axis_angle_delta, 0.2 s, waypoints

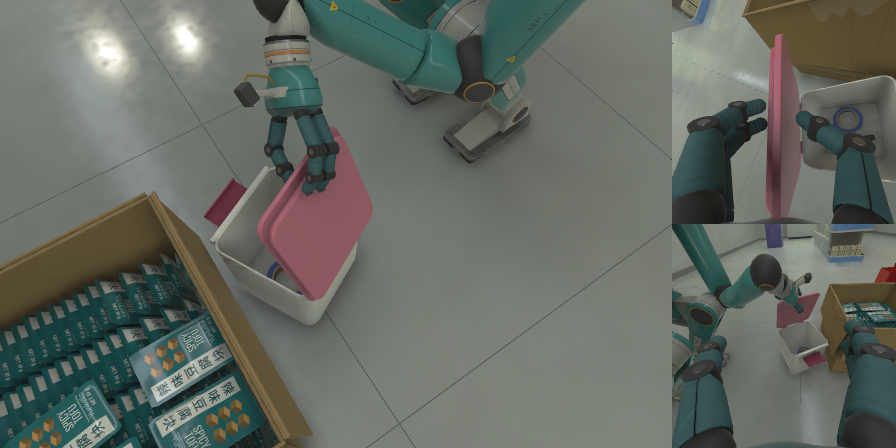R 518 -171 504, -10 95 -31, 99 11 -1, 126, tips 0 -75 146, 12 74 147, -12 74 147. L 541 184 364, 35 68 -65, 34 -74 -58, 31, tips 0 22 142, 12 -27 145, -12 -26 145. Camera 684 500 912, -24 -38 -89, -84 55 -1

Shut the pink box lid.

right position: 0.0 0.0 0.0
left position: 1.4 -3.3 -2.0; rotation: 0.46 0.59 -0.66 7.6; gripper: 4.7; thumb: 0.0 1.1 0.3; index: 0.0 -0.5 0.1; middle: 0.0 -0.6 0.1
